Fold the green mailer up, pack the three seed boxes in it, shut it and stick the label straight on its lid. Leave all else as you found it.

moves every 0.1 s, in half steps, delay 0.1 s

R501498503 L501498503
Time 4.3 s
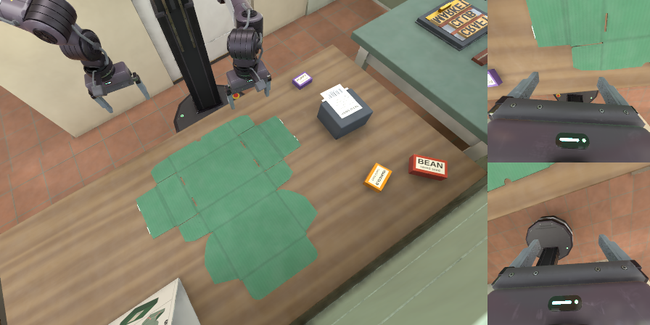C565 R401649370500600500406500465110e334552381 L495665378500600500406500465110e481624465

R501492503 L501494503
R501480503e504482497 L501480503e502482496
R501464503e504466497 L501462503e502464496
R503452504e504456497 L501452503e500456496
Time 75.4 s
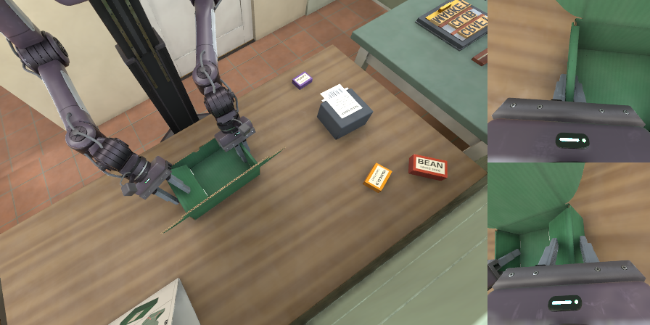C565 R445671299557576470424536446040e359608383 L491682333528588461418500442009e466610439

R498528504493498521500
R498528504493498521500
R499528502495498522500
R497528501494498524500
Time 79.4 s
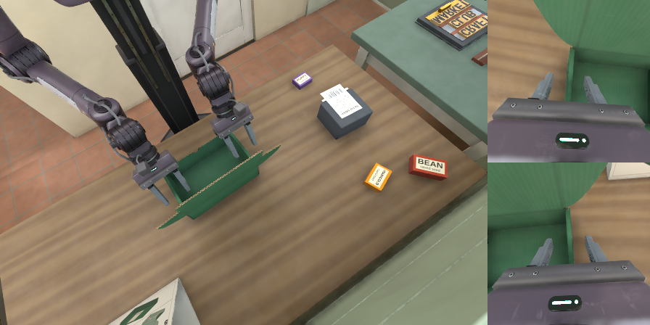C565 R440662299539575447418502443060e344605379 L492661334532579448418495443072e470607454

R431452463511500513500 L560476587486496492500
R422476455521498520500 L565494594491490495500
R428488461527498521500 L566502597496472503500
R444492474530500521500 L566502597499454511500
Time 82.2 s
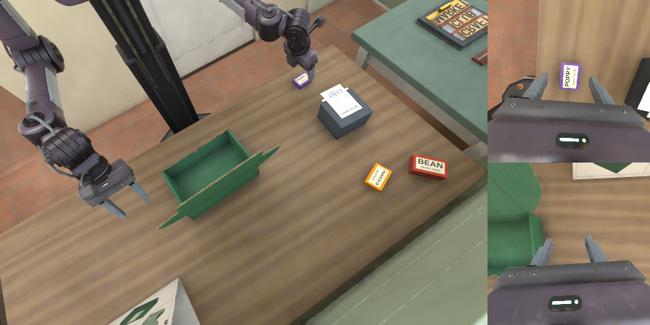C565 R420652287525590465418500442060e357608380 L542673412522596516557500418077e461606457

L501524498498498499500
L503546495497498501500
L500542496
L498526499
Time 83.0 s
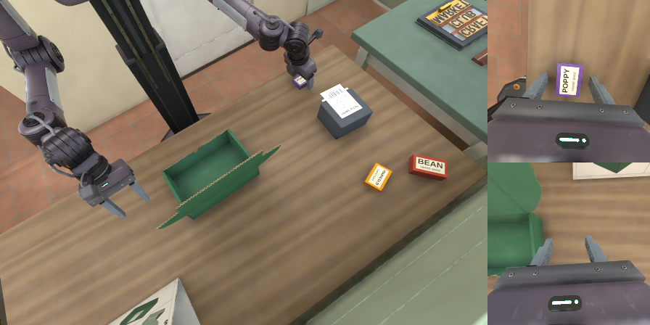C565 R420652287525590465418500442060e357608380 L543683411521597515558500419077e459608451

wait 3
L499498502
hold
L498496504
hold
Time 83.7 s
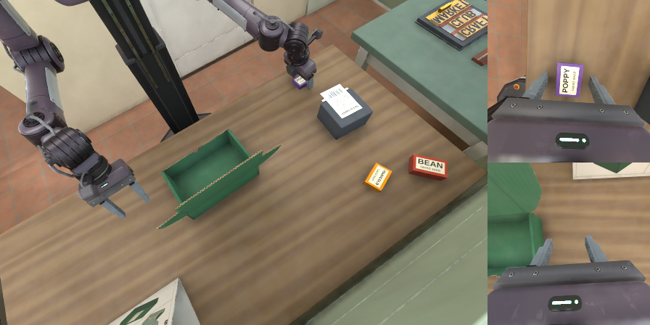C565 R420652287525590465418500442060e357608380 L543683411521597515558500419077e459608451

hold
hold
L499500502500500500464
hold
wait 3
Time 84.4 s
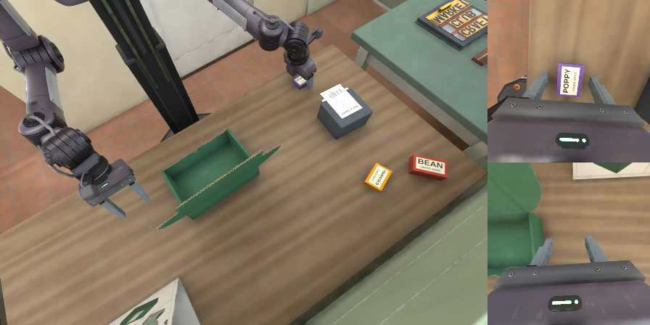C565 R420652287525590465418500442060e357608380 L543683412521597515558500419073e459608451

hold
hold
hold
L497480501
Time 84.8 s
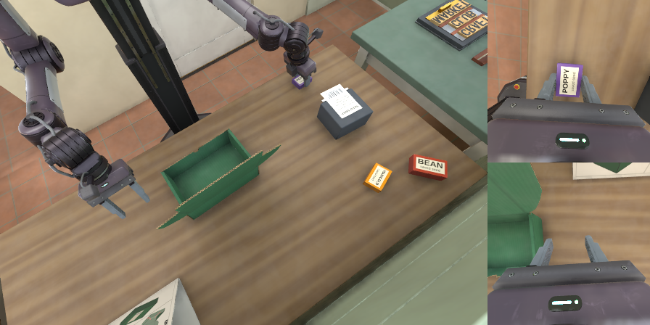C565 R420652287525590465418500442060e357608380 L543683412521597515558500419044e459608451

L497448501
L500416500
L501396503
L487398486500506500500
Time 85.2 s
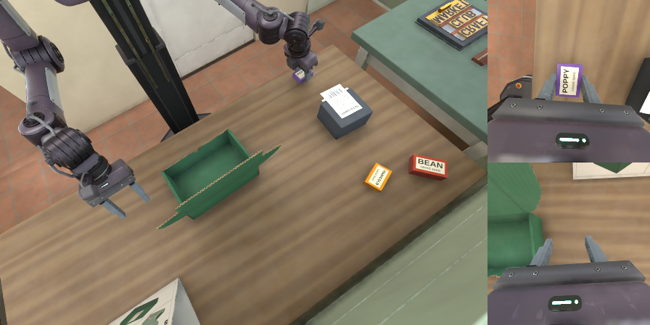C565 R420652287525590465418500442060e357608380 L543669411521597515558500419044e462606458

L466420459500516500500
L445450434500528500500
R498500499 L433480418500540500500
L428496411500546500500
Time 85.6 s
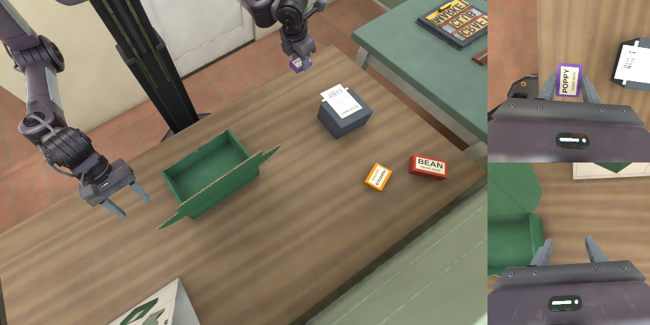C565 R420652287525590465418500442060e357608380 L534655401524597511544499410044e471603466

L427500408500548500500
L427498408499548502500
L426498410499548502500
L427498408500550500500
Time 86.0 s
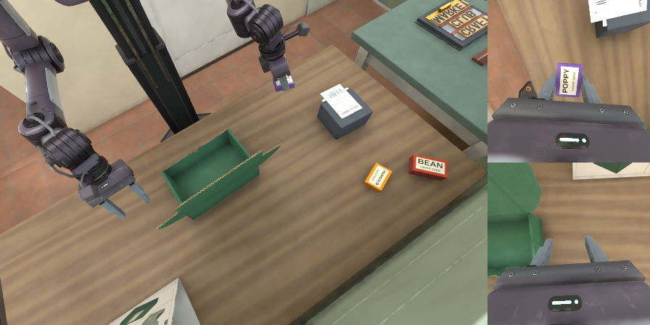C565 R420652287525590465418500442060e357608380 L521655383526597504514500401044e477602465

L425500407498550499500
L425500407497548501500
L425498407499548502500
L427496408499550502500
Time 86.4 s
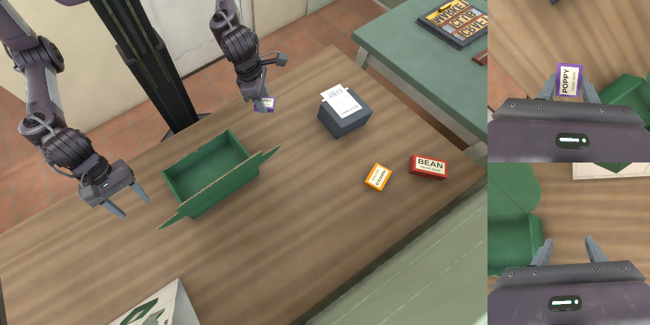C565 R420652287525590465418500442060e357608380 L503655361525597493474500404044e483605452

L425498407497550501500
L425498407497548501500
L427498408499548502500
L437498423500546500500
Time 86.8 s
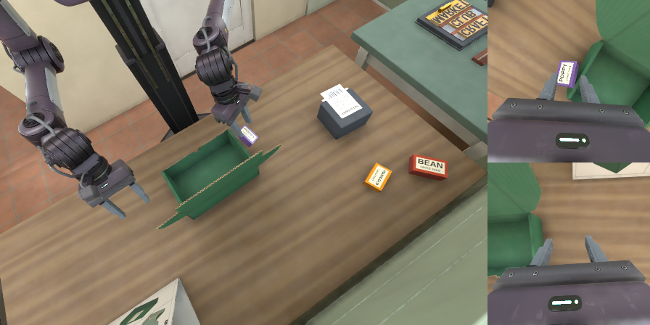C565 R420652287525590465418500442060e357608380 L487655340521597485440500420041e480608436

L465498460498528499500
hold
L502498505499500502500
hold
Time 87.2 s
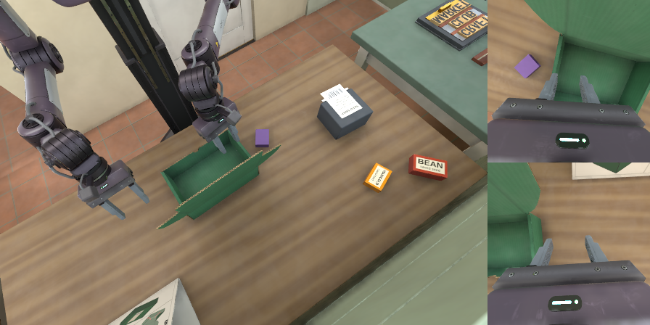C565 R419652287525590465418500442060e357608380 L481655332518597481427500431041e479608432

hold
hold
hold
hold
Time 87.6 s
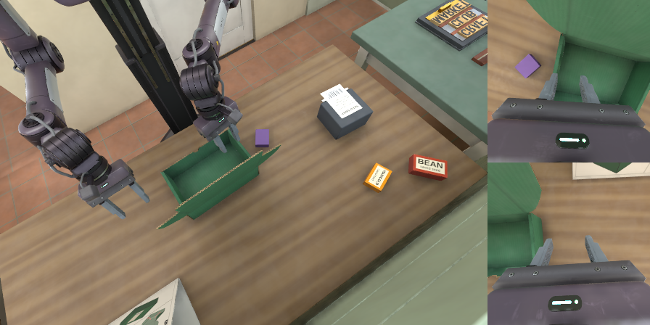C565 R420652287525590465418500442060e357608380 L481655332517597481427500431041e478608432

hold
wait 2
L527502526475522491536
L556504551455544482500
L576500573468554483500
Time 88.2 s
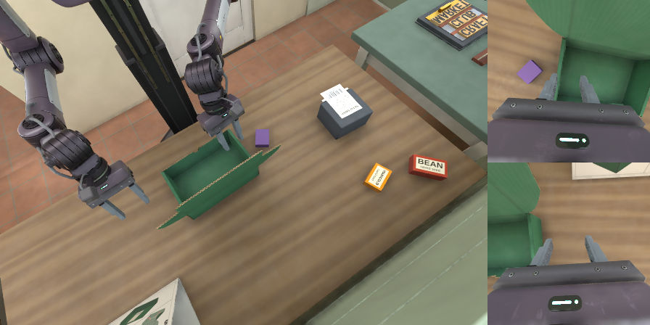C565 R419653286525590465418500442060e357608380 L487656337519591463417495444041e480607448

L586504581495554484500e460486587
L575540568516552488500e464498524
L555572546525552495500e482510474
L529578522529552505500
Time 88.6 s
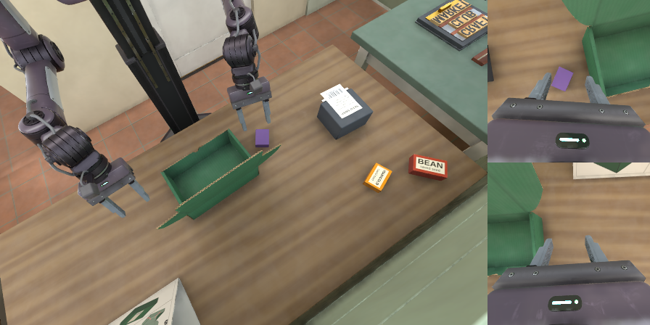C565 R420652287525590465418500442060e357608380 L502664351510592462402503481077e473606457

L507564508529548509500
L495534504518530505500
L497508505506512501500
L497498505
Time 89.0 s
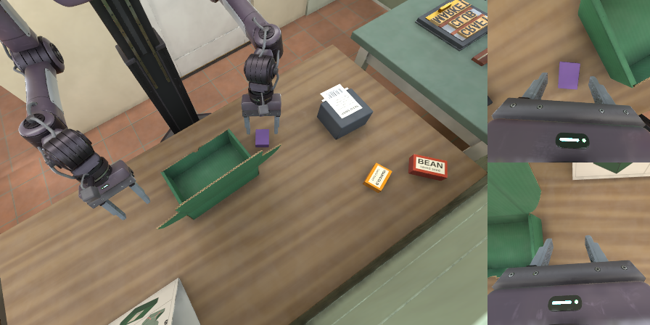C565 R420652287525590465418500442060e357608380 L504673352499597474400500506077e474608446

hold
hold
hold
L499500497
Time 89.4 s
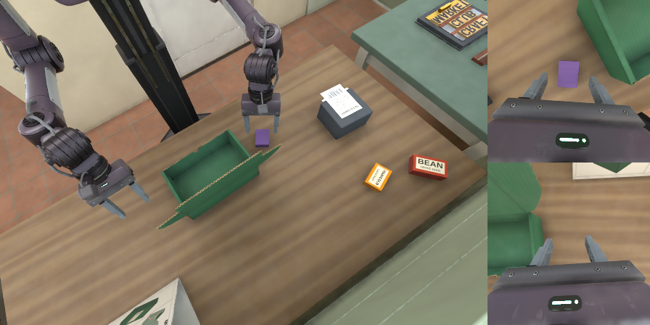C565 R420652287525590465418500442060e357608380 L503672352499597474400500506077e474608445

L499500497
hold
hold
hold
L499526502500498500500
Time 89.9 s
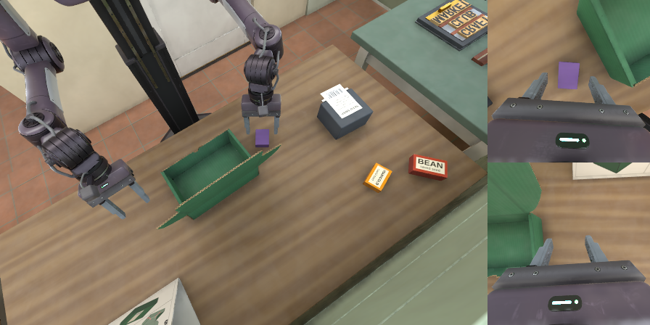C565 R420652287525590465418500442060e357608380 L503673352499597474400500506077e475608445

L499550502
L501544503
L502526501
L499516502
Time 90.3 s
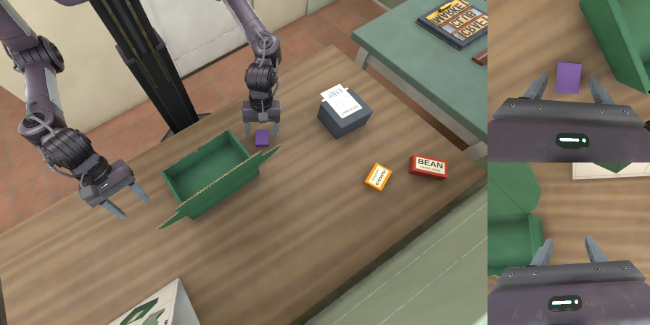C565 R420652287525590465418500442060e357608380 L504681352499597474400500505077e478607446

L497510501
L499506502
hold
hold
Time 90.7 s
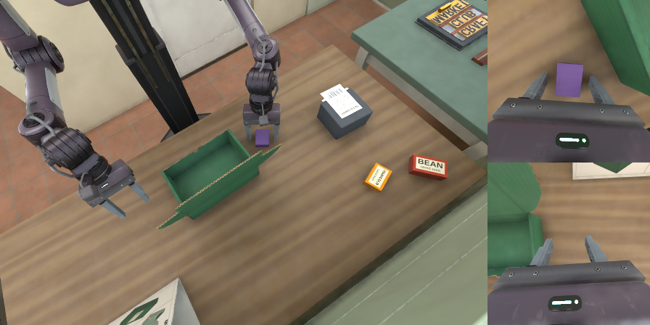C565 R420652287525590465418500442060e357608380 L504683352499597474400500505077e479607446

hold
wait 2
L498496504
hold
hold
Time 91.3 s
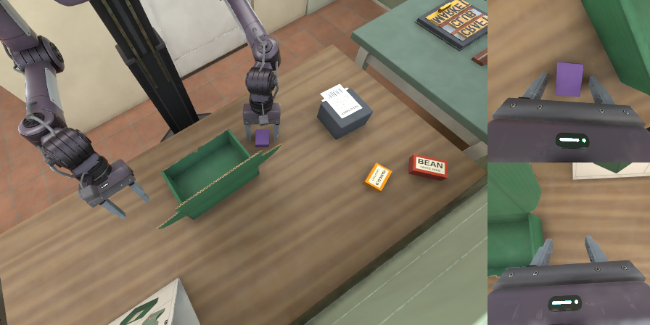C565 R420652287525590465418500442060e357608380 L504683352499597474400500505077e479607447

L497500501
hold
L499498502500500500464
hold
hold
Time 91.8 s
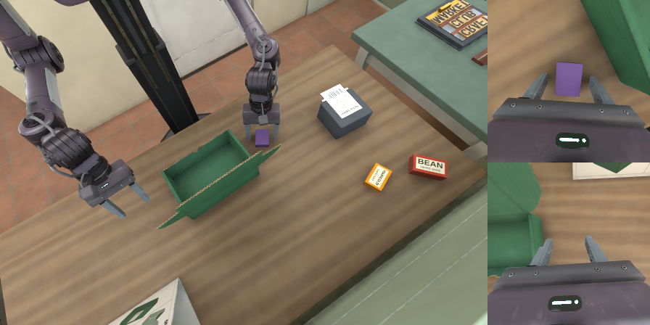C565 R420652287525590465418500442060e357608380 L503683352499597474400500505077e479607446

hold
hold
hold
L499494502
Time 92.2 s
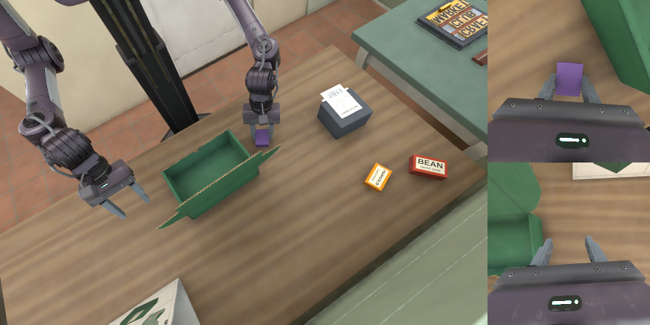C565 R420652287525590465418500442060e357608380 L503683352499597474400500505044e479607446

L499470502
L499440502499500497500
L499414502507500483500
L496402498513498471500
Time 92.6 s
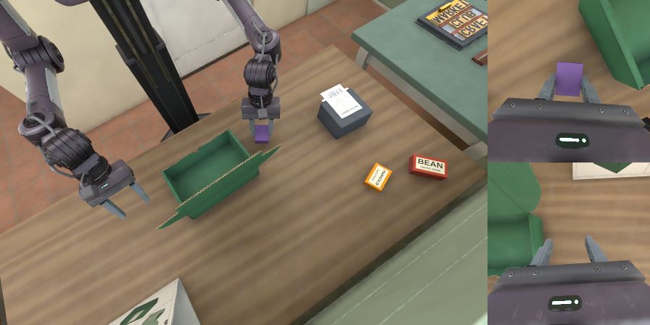C565 R420652287525590465418500442060e357608380 L504671352504597476400505505044e476608447

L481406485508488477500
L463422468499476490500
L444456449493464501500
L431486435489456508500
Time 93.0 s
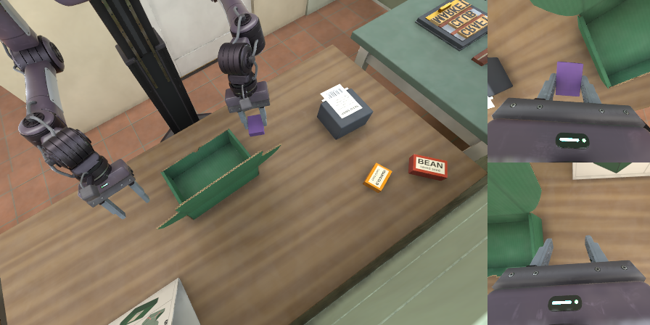C565 R420652287525590465418500442060e357608380 L496655345517596479402514488044e476608443

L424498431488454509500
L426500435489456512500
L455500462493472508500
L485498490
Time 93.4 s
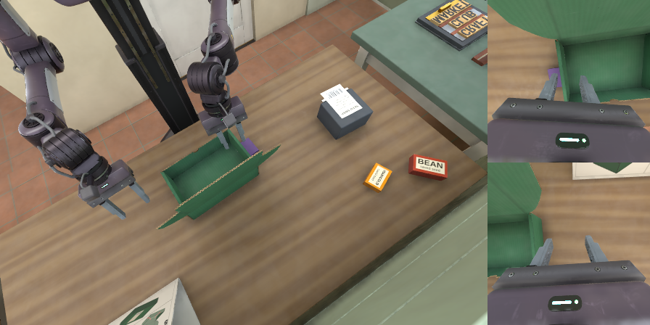C565 R420652287525590465418500442060e357608380 L482655332517596478409506458041e480608433

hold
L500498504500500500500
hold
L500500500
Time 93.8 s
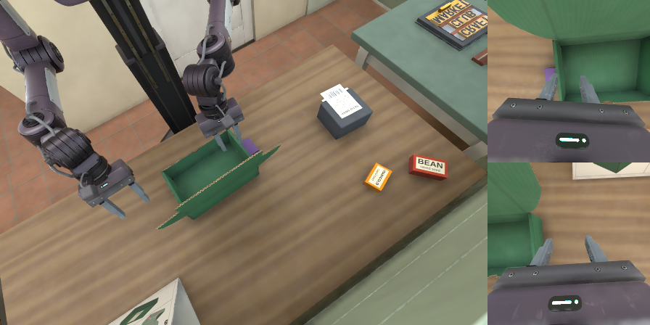C565 R420652287525590465418500442060e357608380 L482655332517596478410507457041e480608433

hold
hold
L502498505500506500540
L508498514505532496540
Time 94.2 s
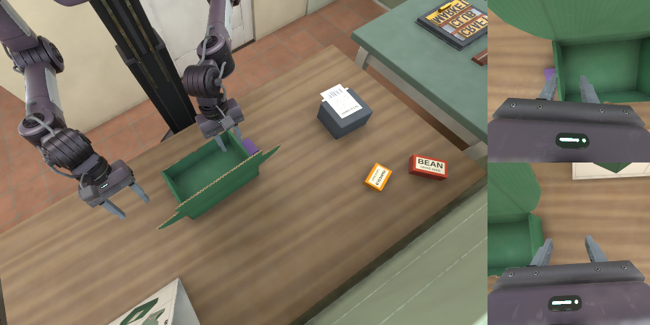C565 R420652287525590465418500442060e357608380 L482655332517596478409507459041e480608433

L518496526512560491540
L525496534515572490540
L529496539515574490533
L532500542515574492500
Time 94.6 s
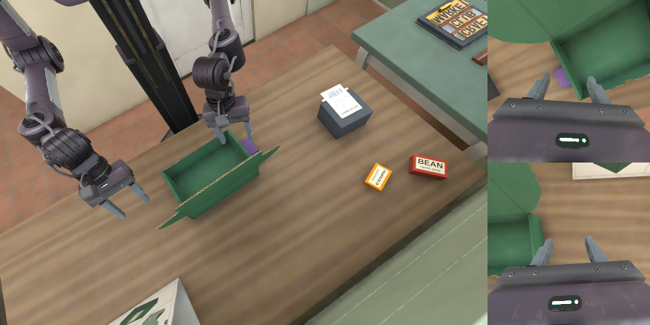C565 R420652287525590465418500442060e357608380 L487655338513597480402515509084e475609436

L530504541519572499500
L523518533521572503500
L515534522523572503500
L510544507523570503500
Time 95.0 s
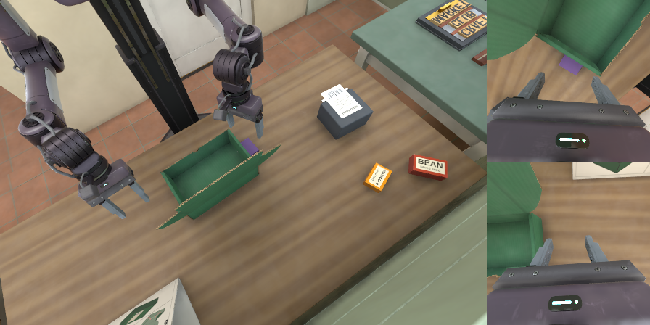C565 R419652287525590465418500442060e357608380 L492659345503599491422509561088e464609429

L502546496520562504500
L497546494512538504500
L496546495
L496538498
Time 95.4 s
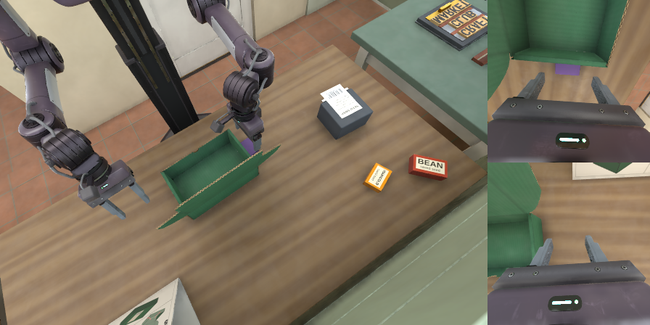C565 R420652287525590465418500442060e357608380 L492670344499600500444499583088e471608423

L498526499
L500514500
L500504500
hold
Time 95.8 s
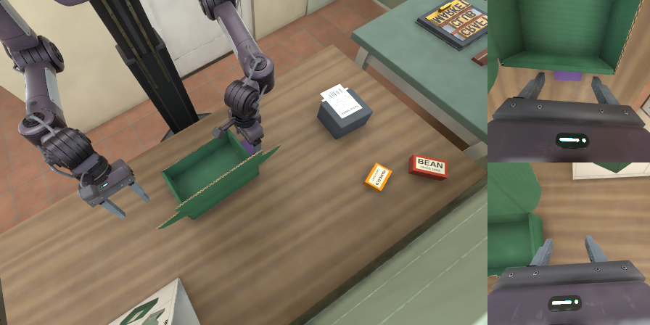C565 R420652287525590465418500442060e357608380 L492674344499600500443500582088e476608424

hold
L503520504
L506542506
L506542506
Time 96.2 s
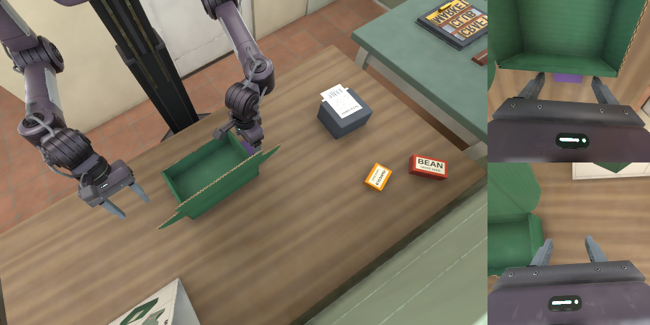C565 R419652287525590465418500442060e357608380 L493678344499600500443500582088e480607425

L503530504
L499520502
L499510502
L499502502
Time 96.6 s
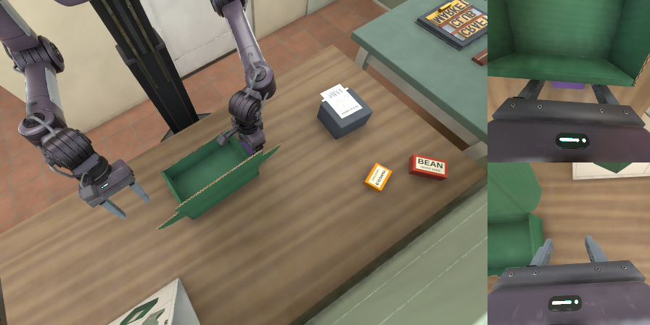C565 R420652287525590465418500442060e357608380 L493683344499600500443500582088e483607426

L499500502
hold
hold
L499498502501500498467
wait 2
